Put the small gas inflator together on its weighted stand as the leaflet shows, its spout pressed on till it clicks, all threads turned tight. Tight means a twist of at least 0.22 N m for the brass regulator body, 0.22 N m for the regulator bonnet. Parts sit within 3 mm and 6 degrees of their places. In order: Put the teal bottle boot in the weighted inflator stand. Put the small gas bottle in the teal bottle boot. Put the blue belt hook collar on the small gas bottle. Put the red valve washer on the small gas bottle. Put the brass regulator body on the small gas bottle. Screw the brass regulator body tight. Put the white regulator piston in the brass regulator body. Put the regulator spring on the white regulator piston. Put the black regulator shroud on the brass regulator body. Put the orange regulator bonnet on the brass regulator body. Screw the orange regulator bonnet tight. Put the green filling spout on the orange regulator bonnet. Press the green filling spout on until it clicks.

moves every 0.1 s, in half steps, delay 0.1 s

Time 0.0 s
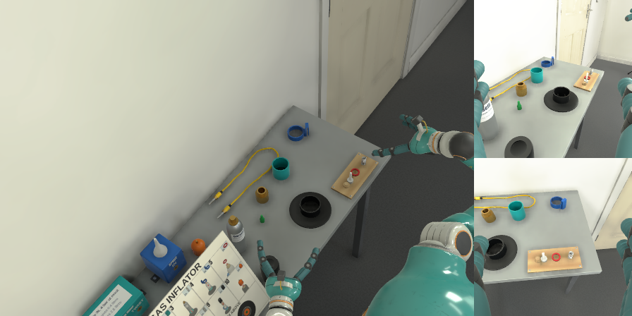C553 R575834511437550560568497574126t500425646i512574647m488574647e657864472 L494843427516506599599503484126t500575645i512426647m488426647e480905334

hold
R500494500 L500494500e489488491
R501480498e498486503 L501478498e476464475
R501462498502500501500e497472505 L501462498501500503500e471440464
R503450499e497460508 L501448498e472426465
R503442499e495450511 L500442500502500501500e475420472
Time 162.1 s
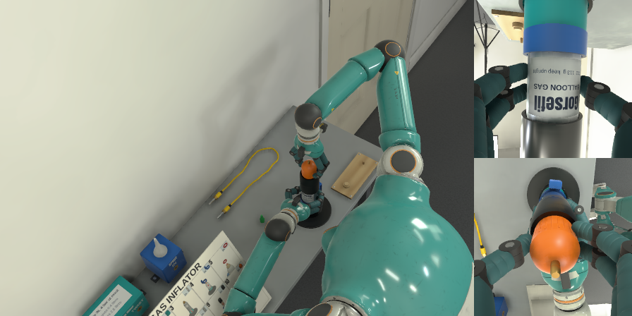C553 R513849498501600500580500440039t500472645i512527646m488529646e572787543 L513881496545540580413500549044t500532646i512470646m488471646e454867384

R500498500t500496500i500505500m500504500 L499500498t500504500i500496500m500496500
R500482500t500491500i500510500m500507500 L492492485t500513499i500487500m500487500
R500464500i500507500m500505500 L485486473t500512500i500489501
R500456500 L481482465t500508500
R500456500500498500500 L478484467499500502500m500496500
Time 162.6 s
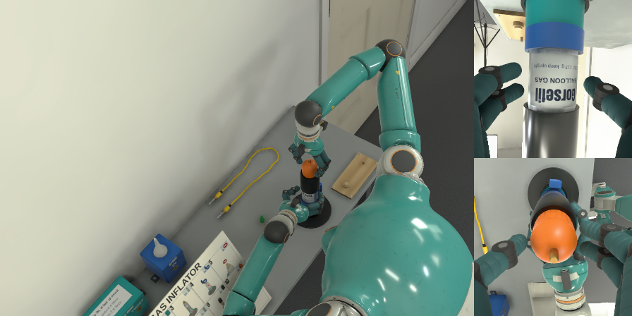C553 R513844498501600500579500439055t500463645i512536646m488536646e573785543 L511879492545540580413501548068t500544645i512458647m488459646e452866379

R500458508502494501500 L473486470497504510500e469464479
R503462520505488504500 L467492476492508521500i500499500e459442492
R506466537509476507500 L459500484486514534500e454420514
R509472555512464508500 L454508493479520544500
R513480579518452511500 L449516502474526553500
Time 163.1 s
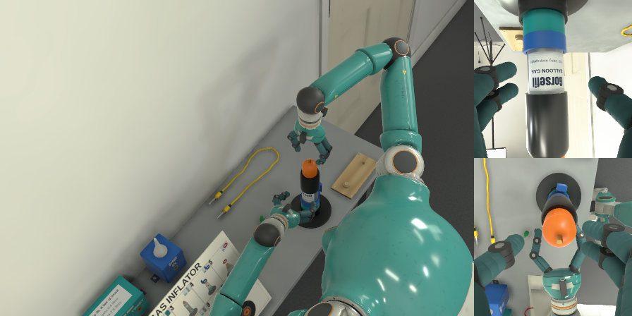C553 R513834502498600503585504448057t500462645i512536646m488536646e577784542 L503877486542551575416490553071t500545646i512457647m488457646e444854377

R515486600525440513500 L446520507471532558500
R516490611528432510500 L449522510468538555500
R518492613530430504500 L449524512464540552500
R518494618531428501500 L448526516463544550500
R516496619528428496500 L449526517462546545500
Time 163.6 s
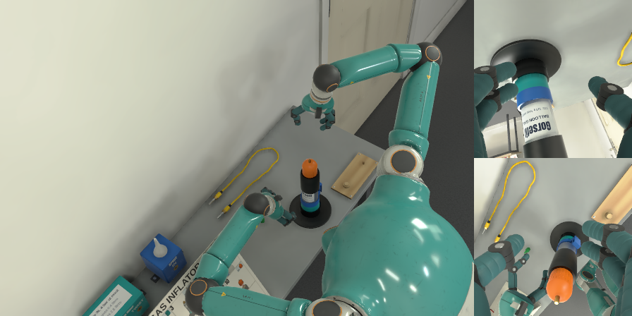C553 R518830532481596521598518510057t500462645i512536646m488536646e603789536 L487885487524588542452474584071t500545646i512456647m488457646e442826399

R517498617527428491500 L452526515462548539500
R515500615526432491500e533512487 L452526513461546535500
R512502595521444491500 L461520512465538527500
R508500567516460494500 L473514509476528518500
R507502535510478495500 L484508504487516509500
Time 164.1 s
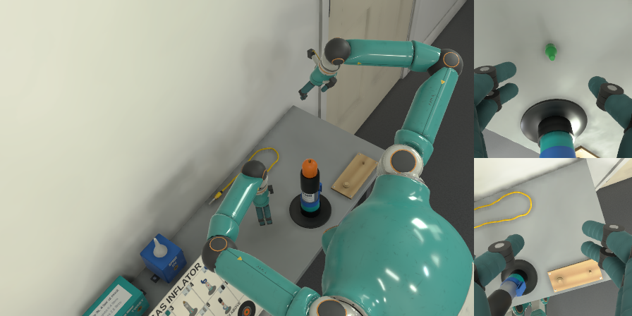C553 R521830559473593527579504562057t500462645i512536646m488536646e610791533 L475891490505600507492494599071t500545646i512456647m488457646e453819416

R501500511
R498498499 L500500500499500502500
hold
hold
hold
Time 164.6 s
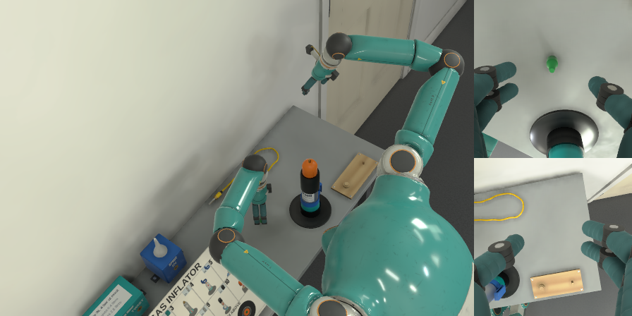C553 R522830564473592528572500569057t500462645i512536646m488536646e611791533 L473892491501600501499499600071t500545646i512456647m488457646e456819420

L498518499t500495500i500505500m500505501
L498538499
L500550500t500495500i500505500m500505500
L501548502t500495500i500505500m500505500
L501542502t500495500i500505500m500505500
